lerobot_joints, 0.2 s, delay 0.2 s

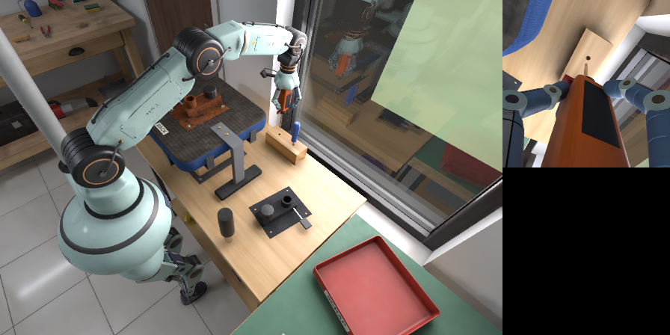R joints 3 54 49 0 73 -3, 666 -33 242, -2 -1 -100, 100 1 -2, 41, tips 0 -27 146, 25 14 146, -26 13 146. Torso joints 316. Base. Camera 12 -586 916, 40 46 -79, 75 -66 0
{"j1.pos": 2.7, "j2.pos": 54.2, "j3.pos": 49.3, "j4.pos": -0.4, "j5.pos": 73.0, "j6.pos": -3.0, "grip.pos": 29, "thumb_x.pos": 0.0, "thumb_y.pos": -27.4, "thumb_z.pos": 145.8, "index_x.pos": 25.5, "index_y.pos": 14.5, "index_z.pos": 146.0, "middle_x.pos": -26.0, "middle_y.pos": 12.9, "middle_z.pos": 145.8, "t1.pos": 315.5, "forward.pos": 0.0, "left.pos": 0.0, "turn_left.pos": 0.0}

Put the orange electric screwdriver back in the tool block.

{"j1.pos": 2.5, "j2.pos": 55.1, "j3.pos": 49.9, "j4.pos": -0.3, "j5.pos": 71.1, "j6.pos": -2.9, "grip.pos": 19, "thumb_x.pos": 0.0, "thumb_y.pos": -2.2, "thumb_z.pos": 134.2, "index_x.pos": -6.9, "index_y.pos": -4.0, "index_z.pos": 127.1, "middle_x.pos": 6.0, "middle_y.pos": -4.1, "middle_z.pos": 127.5, "t1.pos": 315.7, "forward.pos": -0.1, "left.pos": -0.1, "turn_left.pos": 0.0}
